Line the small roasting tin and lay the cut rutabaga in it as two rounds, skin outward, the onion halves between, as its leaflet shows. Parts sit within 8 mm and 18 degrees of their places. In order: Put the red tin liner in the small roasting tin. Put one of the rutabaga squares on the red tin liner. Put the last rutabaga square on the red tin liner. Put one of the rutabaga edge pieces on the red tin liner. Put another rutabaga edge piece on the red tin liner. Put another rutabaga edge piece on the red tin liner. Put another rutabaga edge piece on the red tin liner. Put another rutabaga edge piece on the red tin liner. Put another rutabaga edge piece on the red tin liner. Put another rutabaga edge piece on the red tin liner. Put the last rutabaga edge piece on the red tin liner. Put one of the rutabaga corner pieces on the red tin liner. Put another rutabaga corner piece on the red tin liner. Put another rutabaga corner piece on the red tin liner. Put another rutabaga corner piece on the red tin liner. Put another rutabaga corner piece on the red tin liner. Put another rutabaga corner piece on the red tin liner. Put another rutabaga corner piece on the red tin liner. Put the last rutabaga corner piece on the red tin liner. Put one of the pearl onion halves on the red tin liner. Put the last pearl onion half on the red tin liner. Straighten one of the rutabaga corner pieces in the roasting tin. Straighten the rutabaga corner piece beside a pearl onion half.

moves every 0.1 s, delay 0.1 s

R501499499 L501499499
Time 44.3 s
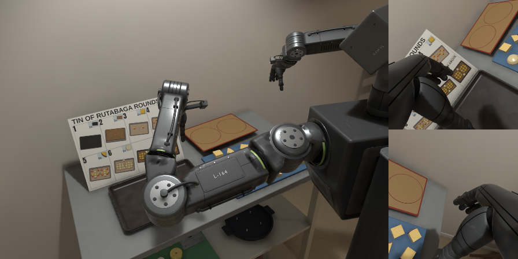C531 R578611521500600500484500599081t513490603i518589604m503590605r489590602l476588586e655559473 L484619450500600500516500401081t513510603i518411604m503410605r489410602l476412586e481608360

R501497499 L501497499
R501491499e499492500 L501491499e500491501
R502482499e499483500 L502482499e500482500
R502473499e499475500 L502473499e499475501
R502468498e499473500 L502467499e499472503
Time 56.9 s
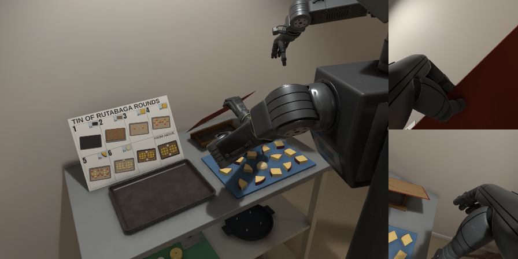C531 R578586521500600500484500599081t513490603i518589604m503590605r489590602l476588586e654534473 L533641540453538580519592467000t513471603i515461604m503462605r490460601l477460591e519628433

hold
L501499498501500500500t500489497 B499500500
B492501499
B479502499
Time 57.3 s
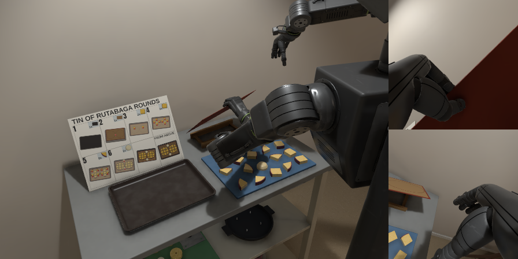C531 R578586521500600500484500599081t513490603i518589604m503590605r489590602l476588586e654534473 L533641540453538580519592467000t513471603i515461604m502463605r490460601l477460591e519628433

L501497496 B464504498
B451505497
B443506496
Lt499489496i502509496 B440507496
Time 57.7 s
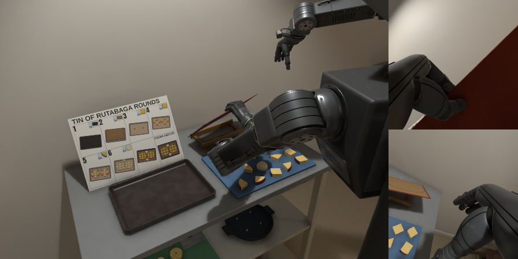C531 R580587508500600500485500599081t513490603i518589604m503590605r489590602l476588586e656533459 L535641527454538580519593467000t513471604i515460604m502463605r490460601l477460591e520628420

B442507496
B448506497
Li497505498m502505497 B459504498
B473503498
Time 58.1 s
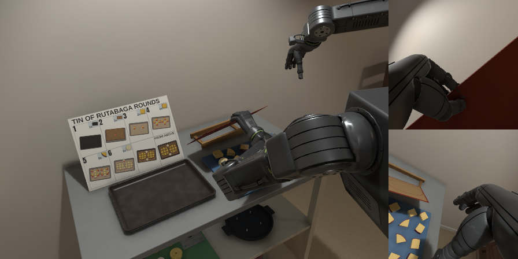C531 R582585485500600500486500599081t513490603i518589604m503590605r489590602l476588586e658534435 L538640505455537581519593468000t513472604i521462604m502463605r490460601l477460591e522628398

B488501499
Li498507497
hold
hold
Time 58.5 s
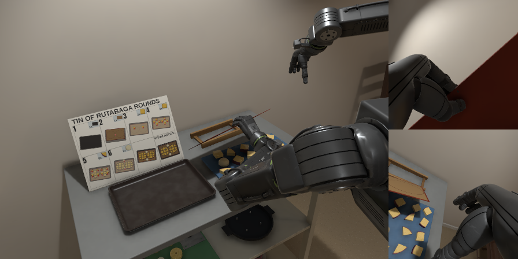C531 R583586476500600500486500599081t513490603i518589604m503590605r489590602l476588586e658534428 L538640496455538581519593467000t513472604i518461605m506463605r490459601l477460591e523628391

hold
hold
hold
hold
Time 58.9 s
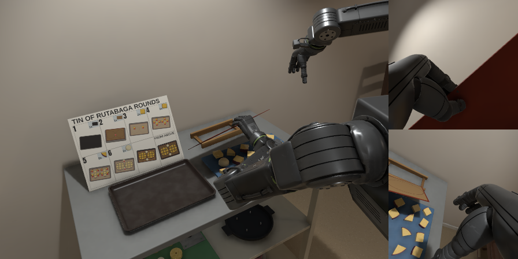C531 R583586477500600500486500599081t513490603i518589604m503590605r489590602l476588586e658534428 L538640496455538581519593467000t513472604i518461605m506463605r490459601l477460591e522628391

hold
R501500500 L492500492
L482499482t500488496m498506496e483503482
L468498470500501501500e472504469
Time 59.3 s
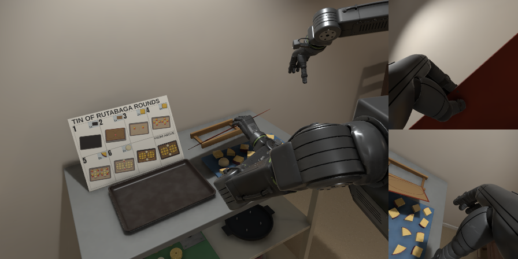C531 R583586477500600500486500599081t513490603i518589604m503590605r489590602l476588586e658534428 L538641496455538581519593467000t513472604i518461605m506463605r490459601l477460591e522628390

L458498463
L452498458500502502500
L450499457
L450500456500501502500
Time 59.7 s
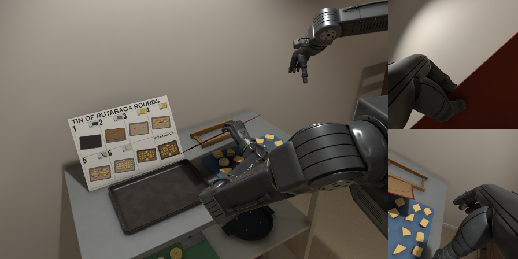C531 R583586476500600500486500599081t513490603i518589604m503590605r489590602l476588586e658534428 L526640486456538581518593466000t513472604i518461605m506463605r490459601l477460591e511629379

L449500456500501502500
L450499456500501502500
L449499456500501502500e463468462
L450499456500501501500t501488496i499506497m499507495
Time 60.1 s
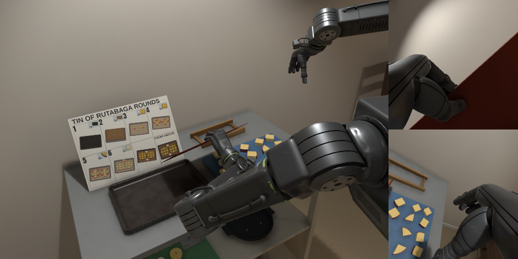C531 R583586477500600500486500599081t513490603i518589604m503590605r489590602l476588586e658534428 L509641471457538582515593465000t513472604i518461605m506463605r490459601l477460591e497622364

L449499455500501501500
L449499456500501501500
L449499456500502502500m501503498
L450499456
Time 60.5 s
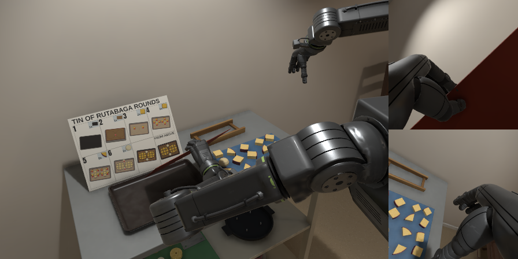C531 R583586477500600500486500599081t513490603i518589604m503590605r489590602l476588586e658534428 L492641457458538582514592465000t513471603i517460604m503464604r490459601l477460591e486610352

L451499457500501502500
L457499462m500505497
L466499470500500501500
L479499481500500501500
